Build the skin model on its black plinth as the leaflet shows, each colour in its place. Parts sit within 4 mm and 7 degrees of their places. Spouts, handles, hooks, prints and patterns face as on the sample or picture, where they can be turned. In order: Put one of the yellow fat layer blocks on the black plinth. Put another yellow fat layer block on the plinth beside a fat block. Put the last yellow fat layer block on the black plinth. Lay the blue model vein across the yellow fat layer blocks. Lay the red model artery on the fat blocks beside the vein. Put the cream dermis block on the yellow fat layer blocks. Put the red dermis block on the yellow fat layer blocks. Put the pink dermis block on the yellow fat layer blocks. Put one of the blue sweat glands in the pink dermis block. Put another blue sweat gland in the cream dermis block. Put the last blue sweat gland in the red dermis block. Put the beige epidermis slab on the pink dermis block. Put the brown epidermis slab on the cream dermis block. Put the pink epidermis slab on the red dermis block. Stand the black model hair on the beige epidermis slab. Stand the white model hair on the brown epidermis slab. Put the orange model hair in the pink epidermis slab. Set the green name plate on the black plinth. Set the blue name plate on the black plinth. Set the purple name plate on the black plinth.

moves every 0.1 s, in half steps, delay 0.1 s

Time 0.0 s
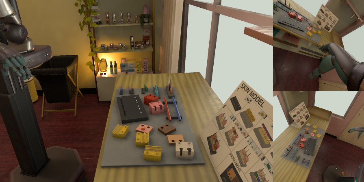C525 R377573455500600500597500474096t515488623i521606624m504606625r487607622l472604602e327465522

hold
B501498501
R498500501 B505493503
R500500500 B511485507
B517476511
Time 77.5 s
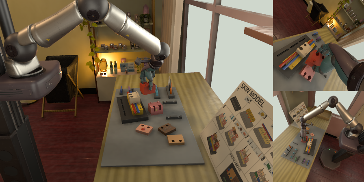C525 R510613504500600500451500587047t515516624i524578625m507578625r490543556l478542551e465512443

R481498476500446500500
R479498476500446500500
R480498478501446502500
R480498478500446500500
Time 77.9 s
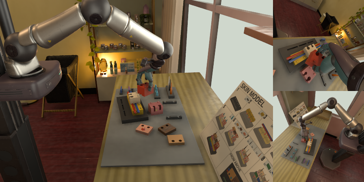C525 R507613501500600500431500572047t515516624i524578625m507578625r490543556l478542551e466514444

R480498478500446500500
R478498479498446501500
R478498479498448501500
R478498479498448501500
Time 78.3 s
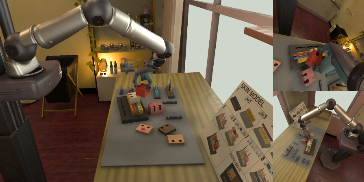C525 R504613497500600500411500545047t515516624i524578625m507578625r490543556l478542551e467516448

R478498479500448500500
R477498481500446500500
R475498482500446500500
R475502482500446500500
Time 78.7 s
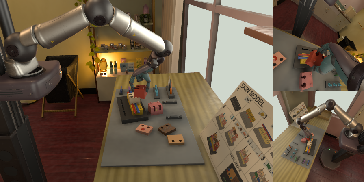C525 R501613495500600500402500522047t515516624i524578625m507578625r490543556l478542551e467515450

R475510484500448500500
R478524485500452500500
R480540487498458501500
R485550489498470501500
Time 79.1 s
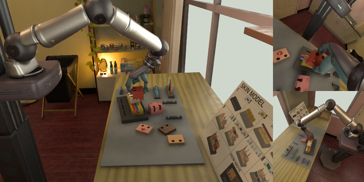C525 R498615492500600500400500493047t515516624i524578625m507578625r490543556l478542551e467515453

R490550492500482500500
R495540495
R497528497
R498516499
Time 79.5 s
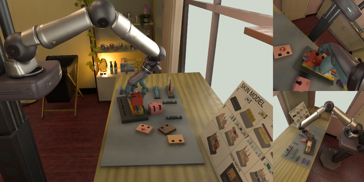C525 R496622491500600500402500480047t515516624i524578625m507578625r490543556l478542551e469519455

hold
hold
hold
hold
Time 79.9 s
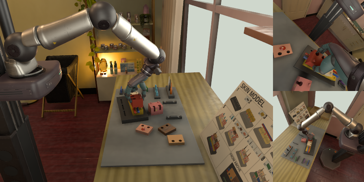C525 R496625491500600500402500480047t515516624i524578625m507578625r490543556l478542551e469520455

R498500499
R499502502502500501500
R499504504
R499508502
R496510501501498502500
R496512499
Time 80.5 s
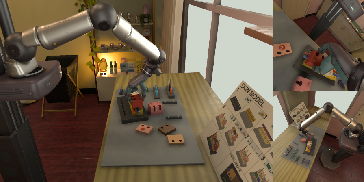C525 R496625492499600501402500480047t515516624i524578625m507578625r490543556l478542551e469521455

R498512499
R498512499
R498512499
R498512499
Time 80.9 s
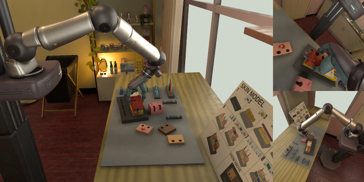C525 R496628492499600501402499479047t515516624i524578625m507578625r490543556l478542551e470523456

R498510499
hold
R499508498
hold
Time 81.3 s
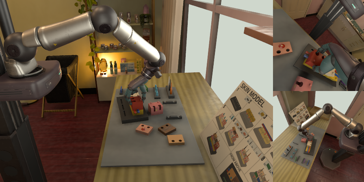C525 R496628492499600501402499479047t515516624i524578625m507578625r490543556l478542551e470523456

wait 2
R498506499t501516497i499492499m500492498
R498504499t500499500i500499500m500499500
R498500499t500498500i500502500m500502500
R498496499t500496500i500504500m500504500
R498488499t500492500i500508500m500508500r500499502l500499501
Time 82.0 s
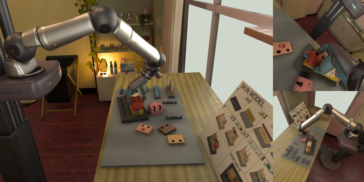C525 R496629492499600501402499479052t515513624i524580625m507580625r490543556l478542551e470524456

R498476499500502500500i500507500r500497503l501497503
R501456498500506500500t500496500i500502500m500503500r500498506l500499504
R506440498502514499500m500499500r500499504l500499503
R513438501502526499500t500501500r500500503l500501504
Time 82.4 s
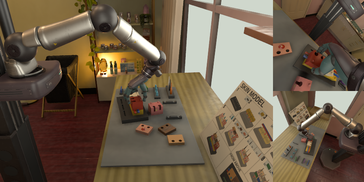C525 R496626492499600501402499480065t515507624i524587625m507587625r490540559l479540554e470522456

R518448504500536500500m499500500r500500502l501499504
R524464506500546500500r500500502l501499504
R527480507500550500500r500500502
R528492505500554500500r500500502
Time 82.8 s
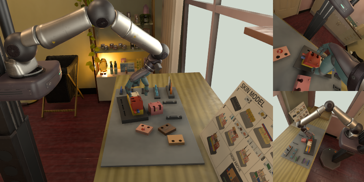C525 R499617493499600501400499496063t515508624i524586625m506586625r490540563l479539558e468518453

R528498505500554500500r500500502
R528498505500554500500r500500502
R529498507499554498500
R528498505499554498500
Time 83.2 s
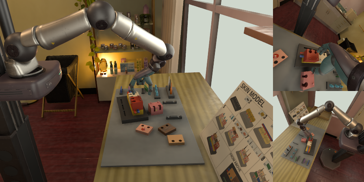C525 R504617494499600501403499525063t515508624i524585625m506586625r490540565l479539559e469519450

R529498507499554498500
R529498507500554500500
R529498507500554500500
R528498505500554500500
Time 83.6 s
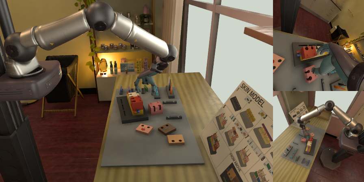C525 R508617495500600501415500553063t515508624i524585625m506586625r490540566l479539559e468520447

R526498506500554500500
R528498505500554500500
R529500507500554500500
R529510507500554500500
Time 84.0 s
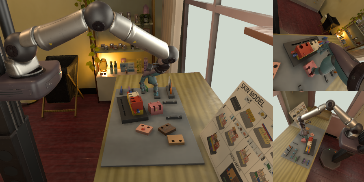C525 R514617497500600500437500578063t515508624i524585625m506586625r490540566l479539559e467519443

R527522507500554500500
R526540506499552498500
R524556504499548498500
R518562504500536500500
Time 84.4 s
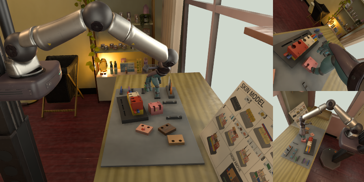C525 R518621498500600500462500592063t515508624i524585625m506586625r490540566l479539559e467520441

R511558503500524500500
R504546501
R500530500
R498518501
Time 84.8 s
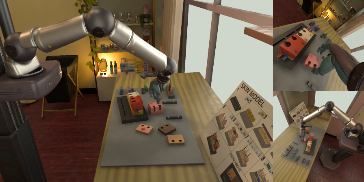C525 R520630498499600500474500597063t515508624i524585625m506586625r490540566l479539559e469525441

hold
R498502499
hold
hold
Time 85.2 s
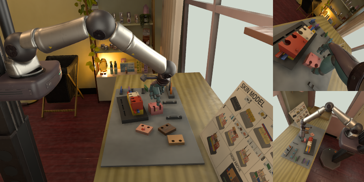C525 R521631499500600500475500597063t515508624i524585625m506586625r490540566l479539559e469526441

R498504499502502499500
R498512501
R496524501
R496536501499500498500
R496540501499500498500
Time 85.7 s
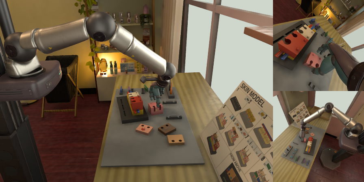C525 R520634499500600500475500597063t515508624i524585625m506586625r490540566l479539559e469528440

R498538501t500506500i500494500m501495500
R498530499
R498520499t500506500i500495500m500495500
R498512499t500505500i500495500m500495500
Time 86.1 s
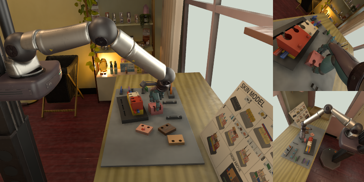C525 R520640499500600500475500597053t515513624i524580625m507581625r490540566l479539559e470532441

Ri500495500m500495500
Rt500499500i500501500m500495500
Rt500506500i499498500m500498500
Rt501519497i499493499m500494498r500500497l500501498
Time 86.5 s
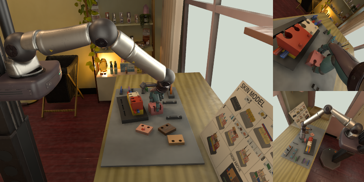C525 R520641499500600500475500597051t515512624i524579625m506578625r490540566l479539559e470533441

Rt502531494i499486498m499489497l501500497
R498494499t502531493i499485498m499487496r500500497
R498486499t502531492i499483497m499485496r500500497l501500497
R498472499r500500497
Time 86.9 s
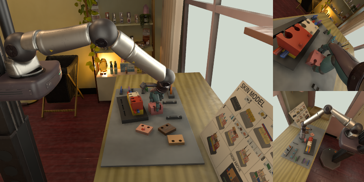C525 R520640499500600500475500597048t515516624i524578625m506578625r490540562l479539556e470532441

R496456501500504500500r500500497l500500498
R489438507500512500500t502530493r500500497l500500498
R483422513500524500500
R474410519500536500500r500501497l500501498
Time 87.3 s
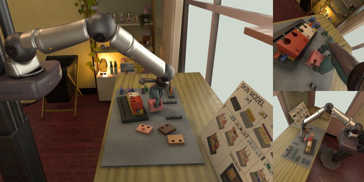C525 R519632500501600500481500598048t515516624i524578625m506578625r491540559l479539554e468525440

R467404523502544499500
R463408526502548499500
R462418529500550500500t503530492r499501499l500501499
R464440528500552500500
